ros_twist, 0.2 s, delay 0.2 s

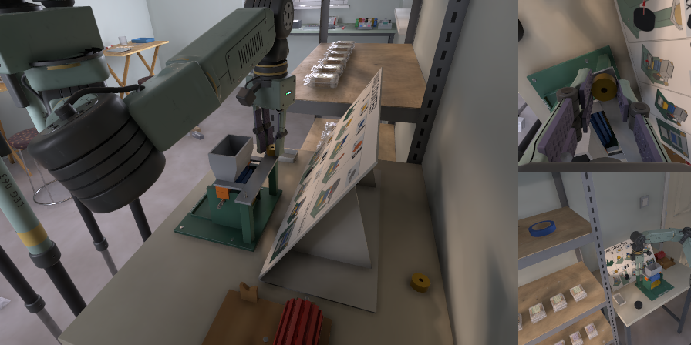R 578 125 140, 0 0 -100, 93 -36 0, 26. Base. Camera 753 -410 435, -30 78 -54, 94 33 -5

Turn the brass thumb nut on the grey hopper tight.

twist: {linear: {x: -0.002, y: 0.001, z: -0.001}, angular: {x: -0.01, y: -0.01, z: -2.14}}
gripper: {position: 0.018}
cmd_vel: {linear: {x: 0.000, y: 0.000}, angular: {z: 0.00}}
